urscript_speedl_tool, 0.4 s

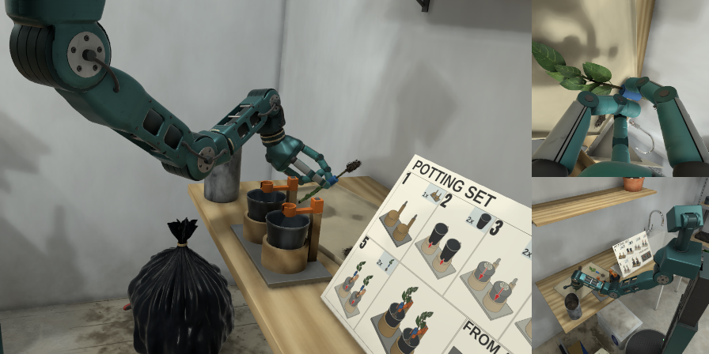R 169 397 1157, 83 54 -14, 46 -81 -37, 17, tips 0 18 126, 14 8 155, -14 8 155. Base. Camera 1367, 2 32 95, 100 -7 0

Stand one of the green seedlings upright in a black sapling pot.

speedl(in_tool([0.005, 0.025, -0.042, -0.53, 0.36, -0.72]), a=5)
rq_move(250)
set_thumb([0.000, 0.000, 0.000])
set_index([0.000, 0.000, 0.000])
set_middle([0.000, 0.000, 0.000])
set_base([0.000, 0.000, 0.000])
